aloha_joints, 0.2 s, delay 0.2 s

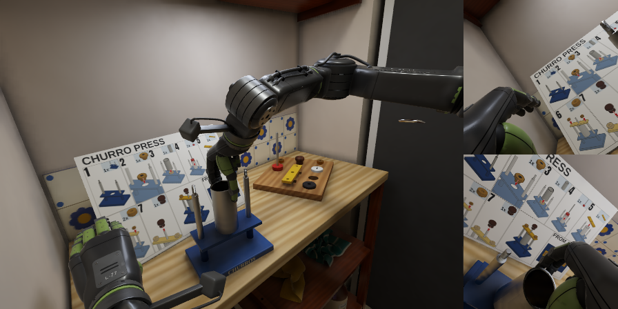R joints 101 -3 -94 89 64 -97 105, 473 94 178, 1 -2 -100, 96 -26 1, 57, tips 15 9 125, 23 82 126, 6 80 125, -10 43 56, -22 42 51. L joints -1 15 23 120 54 -43 -30, 511 319 131, 76 -14 -64, -63 11 -77, 96, tips 15 12 123, 21 -106 124, 4 -106 125, -13 -107 122, -28 -104 102. Torso joints 397. Base. Camera 143 383 407, 68 -66 -32, -72 -69 -9
[-0.015, 0.254, 0.396, 2.096, 0.934, -0.751, -0.520, 1.00, 0.015, 0.012, 0.123, 0.021, -0.106, 0.124, 0.004, -0.106, 0.125, -0.013, -0.107, 0.122, -0.028, -0.104, 0.102, 1.754, -0.051, -1.642, 1.554, 1.126, -1.700, 1.836, 0.59, 0.015, 0.009, 0.125, 0.023, 0.082, 0.126, 0.006, 0.080, 0.125, -0.010, 0.043, 0.056, -0.022, 0.042, 0.051, 0.397, 0.000, 0.000, 0.000]

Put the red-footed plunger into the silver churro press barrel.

[-0.015, 0.253, 0.395, 2.097, 0.932, -0.752, -0.519, 1.00, 0.015, 0.012, 0.123, 0.021, -0.106, 0.124, 0.004, -0.106, 0.125, -0.013, -0.107, 0.122, -0.028, -0.104, 0.102, 1.838, 0.014, -1.550, 1.556, 1.191, -1.757, 1.739, 0.78, 0.015, 0.001, 0.125, 0.023, 0.092, 0.126, 0.006, 0.092, 0.125, -0.010, 0.040, 0.064, -0.022, 0.039, 0.057, 0.397, 0.000, 0.000, 0.000]
